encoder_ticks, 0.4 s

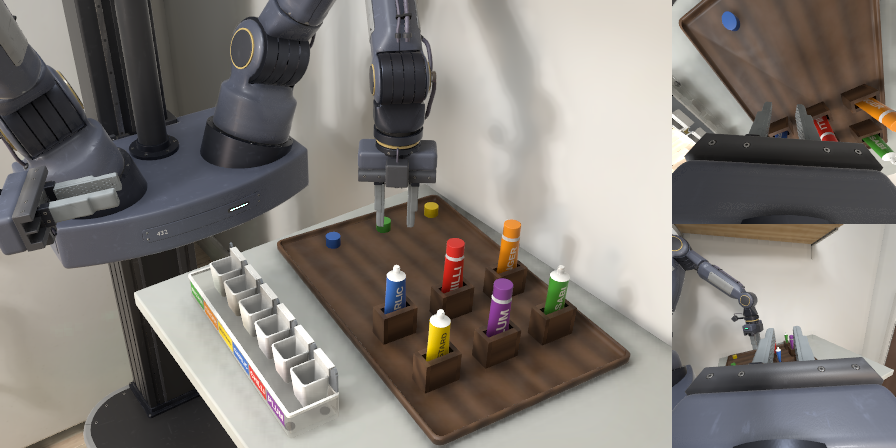R joints 1 28 -44 118 83 107 27, 418 -213 318, 42 90 15, 91 -42 0, 26. L joints 3 28 10 109 -33 51 -10, 432 198 137, 0 0 -100, 61 79 0, 34. Torso joints 579. Base. Camera 1215 -418 782, -70 45 -55, 55 83 -2
2063,2367,1552,3388,2998,3269,2361,26,2085,2363,2162,3288,1677,2624,1939,34,579,0,0,2048

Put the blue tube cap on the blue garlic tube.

2063,2367,1552,3388,2998,3269,2362,26,1953,2337,1999,3460,1685,2461,2543,34,579,0,0,2048
